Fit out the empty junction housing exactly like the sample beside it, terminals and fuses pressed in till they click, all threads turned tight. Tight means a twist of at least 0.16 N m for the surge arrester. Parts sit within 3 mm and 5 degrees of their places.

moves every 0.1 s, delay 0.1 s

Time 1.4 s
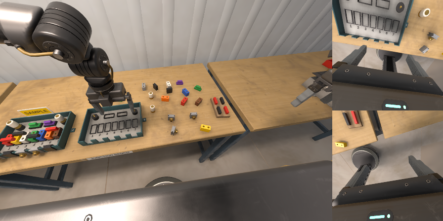C553 R630585319500600500599500514110e635491260 L451601320500600500599500514110e394517303 E493553

hold
L496500499500498500500e498496497
L490500499500495500500e494491492
L482500497500491500500e489485486
L474500496500486500500e484482480
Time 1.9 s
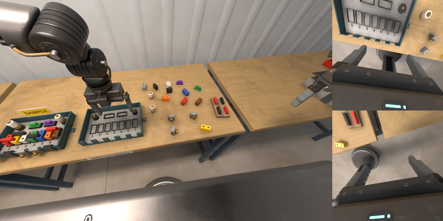C553 R630585319500600500599500514110e635491260 L447601319500600500598500520110e391514301 E493553

L468499495500483500500e480481476
L465499495500482500500e476490477
L465499495500482500500e473498479
L464500495500481500500e472504479
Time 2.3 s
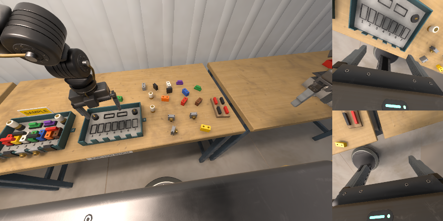C553 R630585319500600500599500514110e635492260 L434601318500600500591500542110e383510292 E493553

L464500495500481500500e472505478
L463500495500481500500
L464500495500481500500
L464500495500481501500
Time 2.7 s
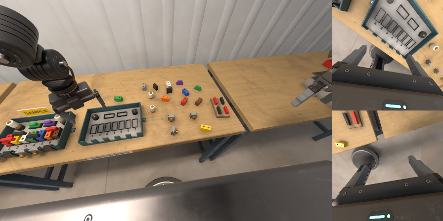C553 R630585319500600500599500514110e635491260 L420601315500600500576500565110e371512283 E493553

L464500495500481501500
L465500496500481500500
L466500495500482500500e481505476
L466500495500482500500e486498476
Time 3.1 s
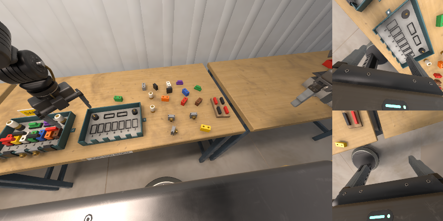C553 R630585319500600500599500514110e635491260 L406601313500600500557500582110e363516273 E493553

L471499496500485501500e489495479
L478500497500488501500e492499486
L487500498500493501500
L494500499500497500500
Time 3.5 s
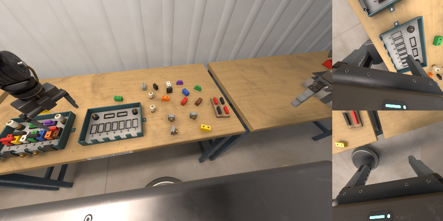C553 R630585319500600500599500514110e635492260 L397601312500600500542500591110e359515267 E493553

hold
hold
hold
R500498500 L501498500
R500493500e500493500 L501493500e501493501
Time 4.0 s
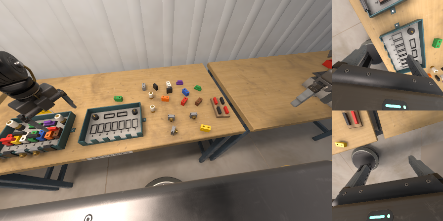C553 R630584319500600500599500514110e635491260 L397601312500600500542500591110e359515266 E493553

R500486500e500486500 L500487500e501486501
R500480499e500480500 L500480500e500479500
R500475499e499476499 L500475500e500476499
R500471499e498474498 L500471500e501474499
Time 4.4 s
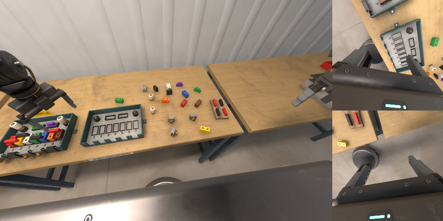C553 R630584319500600500599500514110e635491260 L397600312500600500542500591110e359515266 E493553

R500473500e499475499 L500473500e500475499
R500474500e499476500 L500474500e500476499
R500478501e500478501 L500478500e500478500
R500478501e500478500 L500478500e500478500
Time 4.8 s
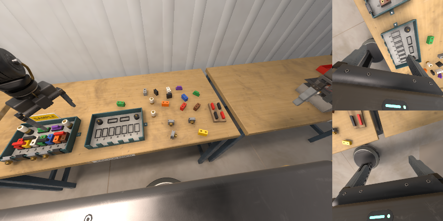C553 R630582319500600500599500514110e634490259 L397599312500600500542500591110e359514266 E493553

R500479500e500478500 L500478500e500478500
R500478500e500478500 L500478500e500478500
R500478499e500478500 L500478500e500478500
R500479500e501478500 L500479500e500478501
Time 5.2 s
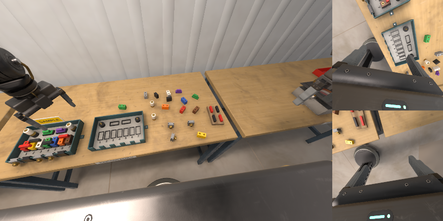C553 R630582319500600500599500514110e634490259 L397599312500600500542500591110e359514266 E493553

R500478500e501478500 L500478500e500477500
R500478500e501478500 L500478500e500478500
R500478500e500478500 L500478499e500478500
R500481500e501479501 L500481499e500479501
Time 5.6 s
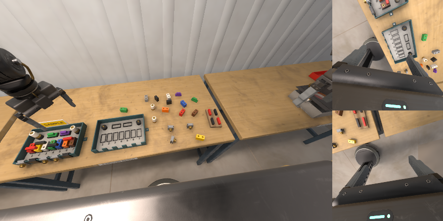C553 R630583319500600500599500514110e634491259 L397599312500600500542500591110e359514266 E493553

R500486500e502482502 L500486500e499482502
R500493500e502490501 L500493500
hold
R500500500
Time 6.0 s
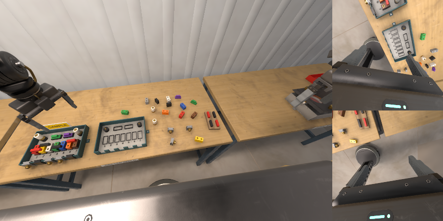C553 R630585319500600500599500514110e635492260 L397601312500600500542500591110e359515267 E493553

hold
hold
hold
B498500496
B492500484
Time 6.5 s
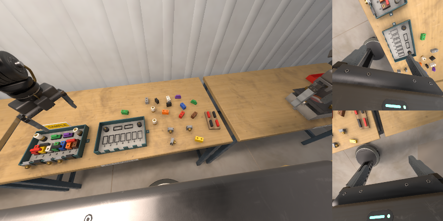C553 R630584319500600500599500514110e635491260 L397601312500600500542500591110e359515267 E493553

B482501466
R502499496 L502498498 B474501450
R504499492 B468502440
B466502437
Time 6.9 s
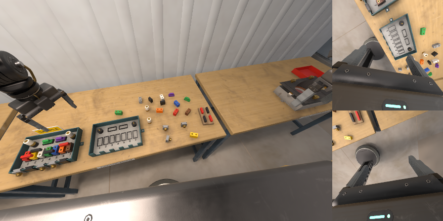C553 R630584319500600499599500514110e637491253 L397601312500600500542500591110e361515267 E493553

L501499498 B468502439
B473501450
B481501465
R496499505 B491500484
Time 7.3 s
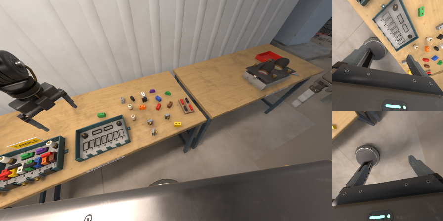C553 R630585319500600500599500514110e635492259 L397600313500600500542500591110e359515269 E493553

R496500505 L496502502 B499500500
B501500511
B500500519
R500499500 L500499500 B500500528
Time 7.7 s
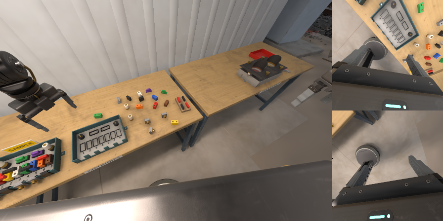C553 R630585319500600500599500514110e635491260 L397601312500600500542500591110e359515264 E493553

R500498498 L500498497 B500500536
L499499497 B500500544
B500500551
R498500502 B500500558
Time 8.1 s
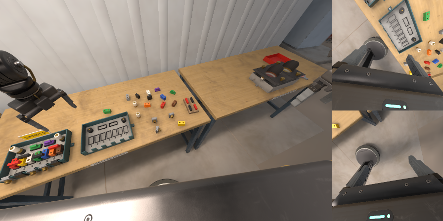C553 R630584319500600500599500514110e634491263 L396600312500600500542500591110e358515264 E493553

B500500564
L499500499 B500500569
B500500573
R499499499 B500500577
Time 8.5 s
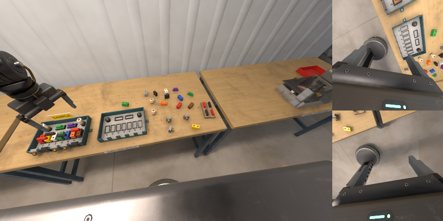C553 R629585319500600500599500514110e634491263 L396601311500600500542500591110e357515262 E493553

B500500582
B500500582
B500500584
B500500585
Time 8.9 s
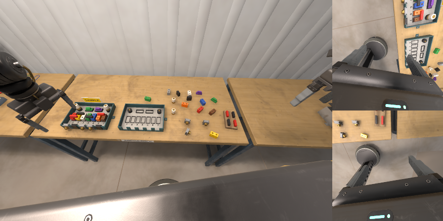C553 R629584320500600500599500514110e633491264 L396601312500600500542500591110e357515261 E493553

B500500585
B500500582
B500500579
B500500576
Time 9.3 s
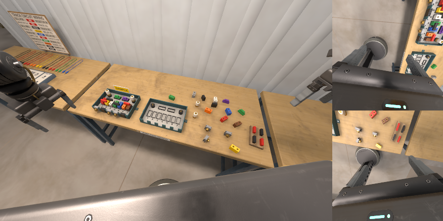C553 R629584320500600500599500514110e634491264 L396601312500600500542500591110e358515262 E493553

B500500573
B500500569
B500500563
B500500555
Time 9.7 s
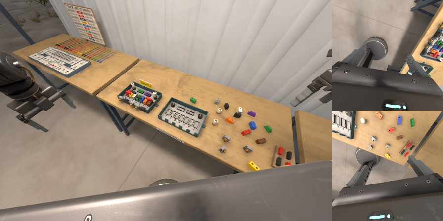C553 R629584320500600500599500514110e634491263 L396601312500600500542500591110e358515263 E493553

R501500499 B500500548
L501499500 B500500541
R502500499 B500500534
L502499501 B500500526
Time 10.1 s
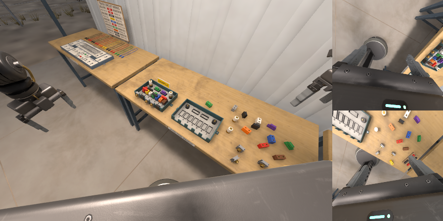C553 R630584319500600500599500514110e635491262 L396601312500600500542500591110e359515264 E493553

B500500517
R501500499 L501500501 B500500508
hold
hold
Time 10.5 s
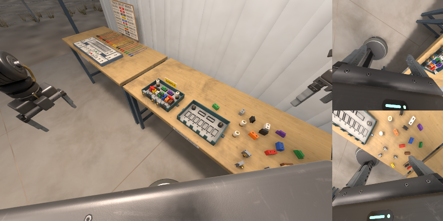C553 R630584319500600500599500514110e635491260 L397601312500600500542500591110e359515266 E493553

hold
hold
hold
hold
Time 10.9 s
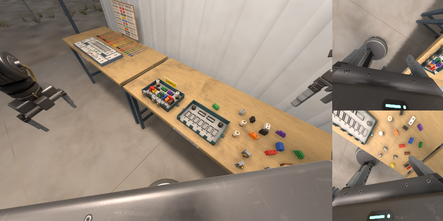C553 R630584319500600500599500514110e635491260 L397600312500600500542500591110e359515267 E493553

E488497
E463492
E436486
E421483
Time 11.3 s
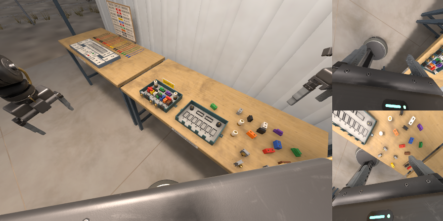C552 R623585329500600500598500522110e632492270 L391601303500600500535500594110e357515255 E488552

E428485
hold
hold
hold
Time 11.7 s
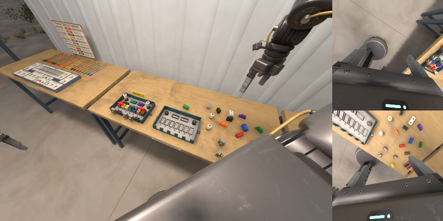C549 R591586357500600500588500547110e616493304 L375602270500600500508500600110e355517214 E472549

hold
hold
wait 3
R502501500
R507502501501498501500
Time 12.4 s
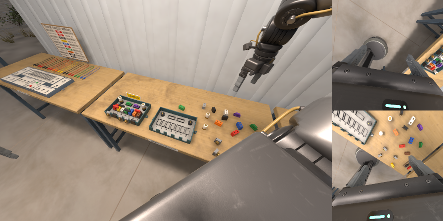C549 R589586359500600500587500549110e615493305 L374602268500600500506500600110e356517212 E472549

R513505502502497502500
R519508503502495503500
R524513504503494504500e522519491
R528517504504492505500e527525490
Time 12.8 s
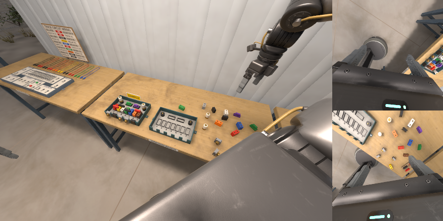C549 R596589360496600503584502554110e621497303 L374602268500600500506500600110e356517212 E472549

R530524503504490505500e530531489
R531530502504487505500e529534490
R530538501504485505500e528540492
R527544501504482504500e527545495
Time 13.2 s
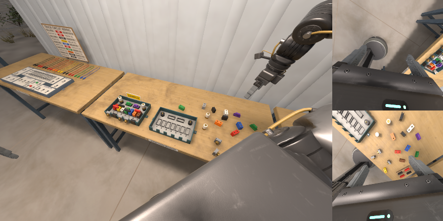C549 R608600361487599507574505567110e633511299 L374602268500600500506500600110e356517212 E472549

R522551501504479504500e524550499
R515556501504476503500e519552504
R508560501504473502500e514553508
R501561502504470501500e509554513
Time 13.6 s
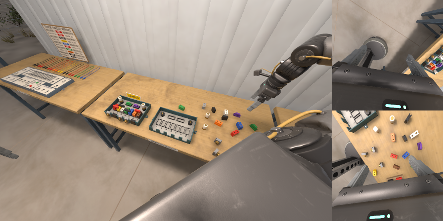C549 R614622362480598507549504587110e641531300 L374602268500600500506500600110e356517212 E472549

R494561504504468500500e503550518
R488558506504466498500e497548523
R484553508504464497500e491542528
R482546511504463496500e487535531
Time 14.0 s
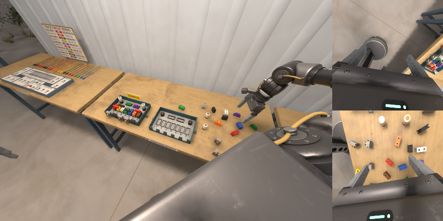C549 R611645364479598502505499600110e640550309 L374602268500600500506500600110e356516212 E472549

R482540514504462495500e483529532
R483533515504463494500e482525531
R485525517504465493500e481519529
R488518518504468493500e480510528 Le500499500
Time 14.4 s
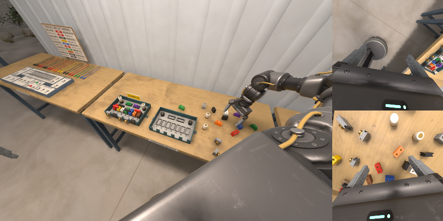C549 R604659369486599498456496590110e633561321 L374602268500600500506500600110e356517212 E472549

R491512519504471493500e481505525
R494507519503474493500e482501521
R496504517502477493500e483500519
R498502514502483494500e487498514
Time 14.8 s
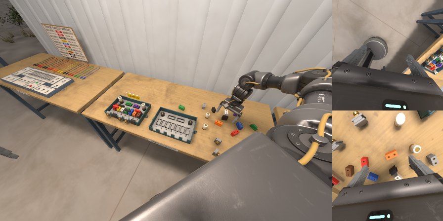C549 R601663377496600499427498568110e625562330 L374602268500600500506500600110e356516212 E472549

R498500510502488496500
R500500506501492497500
R500500502
hold
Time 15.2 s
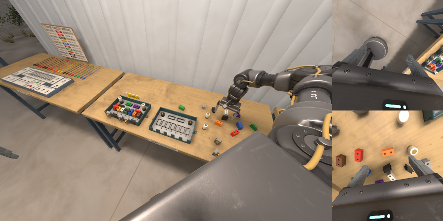C549 R601663380500600500418500558110e623562333 L374602268500600500506500600110e356517212 E472549

hold
R500508499500500501460
R500517500500500501460
R500528499500500500460
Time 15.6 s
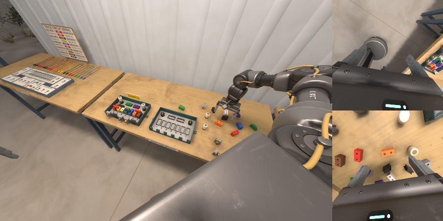C549 R601666380499600500418500558104e622563333 L374602268500600500506500600110e356517212 E472549

R499533500501501500464
R499530500
R500522500
R500512500
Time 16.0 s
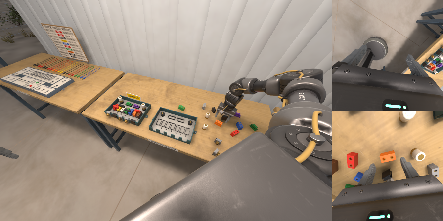C549 R600677380500600500419500559068e618568336 L374602268500600500506500600110e356517212 E472549

R500506499
R500502500
hold
hold
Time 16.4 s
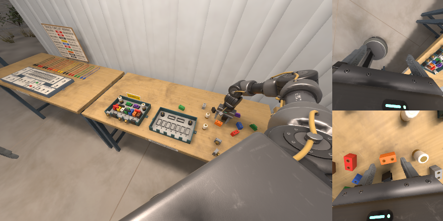C549 R601679380499600500419499559068e618569336 L374602268500600500506500600110e356517212 E472549

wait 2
R500509500500499500500
R499519500
R499525500
R499524500
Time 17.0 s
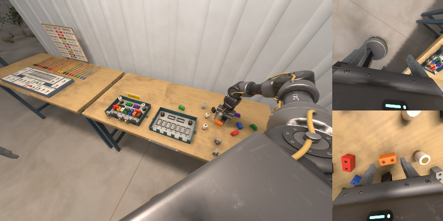C548 R600684380499600500418499558068e615572338 L374602268500600500506500600110e356517212 E472549

R500516500
hold
hold
R500499499500499500460
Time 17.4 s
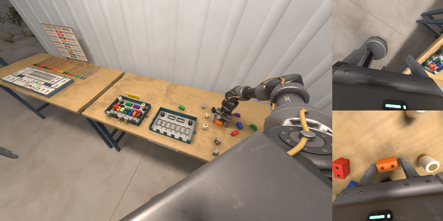C549 R600689380499600500418499558068e614574338 L374602268500600500506500600110e356517212 E472549

R500499500500499500460
R500500500500500500460
R500500500500501500460
R500500500500500500460
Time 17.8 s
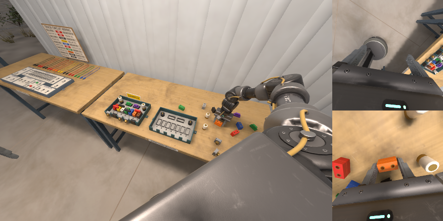C549 R600689380499600500418499557050e614574338 L374602268500600500506500600110e356517212 E472549

R500500500500500500490
R500498500500500500490
R500489500500500500490
R499477500
R494464498500504500500e513478494
